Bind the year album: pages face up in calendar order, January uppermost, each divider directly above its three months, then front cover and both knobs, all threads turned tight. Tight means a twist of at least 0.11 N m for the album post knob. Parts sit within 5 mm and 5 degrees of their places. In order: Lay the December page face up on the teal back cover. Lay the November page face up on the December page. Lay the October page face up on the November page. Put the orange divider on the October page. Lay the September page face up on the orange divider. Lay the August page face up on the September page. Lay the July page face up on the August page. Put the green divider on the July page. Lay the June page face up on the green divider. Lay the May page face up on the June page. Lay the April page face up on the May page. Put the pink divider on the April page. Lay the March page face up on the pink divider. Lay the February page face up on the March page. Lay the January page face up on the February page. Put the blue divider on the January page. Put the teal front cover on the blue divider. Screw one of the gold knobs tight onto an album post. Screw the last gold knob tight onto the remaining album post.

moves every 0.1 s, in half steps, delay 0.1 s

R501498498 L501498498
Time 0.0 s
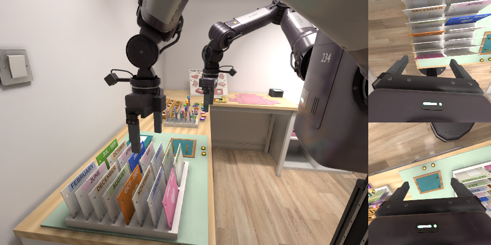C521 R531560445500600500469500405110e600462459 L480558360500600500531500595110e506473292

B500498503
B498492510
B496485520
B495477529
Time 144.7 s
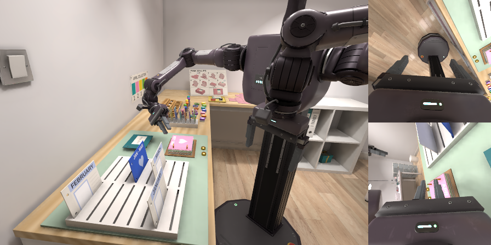C521 R486590446544552427440578520020e513512536 L559566355506598517440490579110e625481323

R494482440498496537500
R494482438498496537500
R494484438498496537500
R492486438498496537500
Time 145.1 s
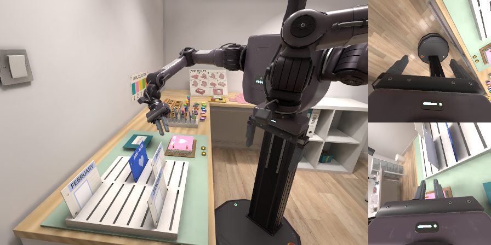C521 R484586432530563428420557517020e512511535 L559566355506598517440490579110e625481323

R492488438498498537500
R492486438498498537500
R492488440500496535500
R493488444499496533500
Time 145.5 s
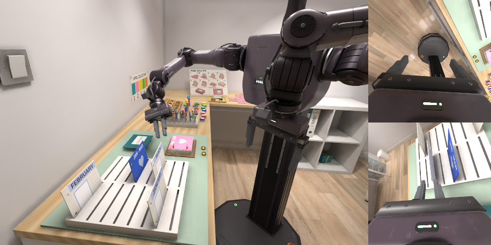C521 R481584419514569428407533514020e508512532 L559566355506598517440490579110e625481323

R496490458500498527500
R498492474500498518500
R501494485
R501498494499500504500
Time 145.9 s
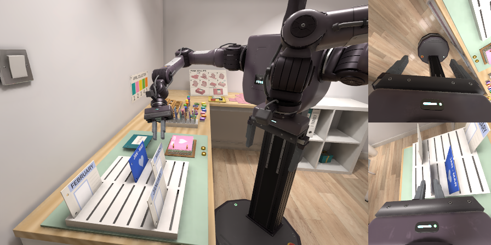C521 R480583412505570429403520512020e506512529 L559566355506598517440490579110e625481323

hold
R502500501
hold
hold
R504508499
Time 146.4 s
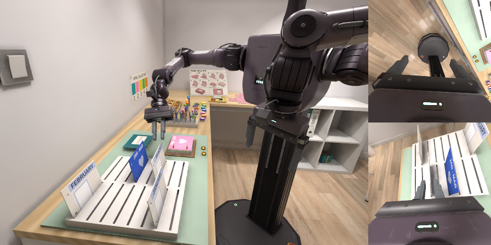C521 R480583412504570428403519513020e506512529 L559566355506598517440490579110e625481323

R506520499
R508532500
R510538500
R510536500
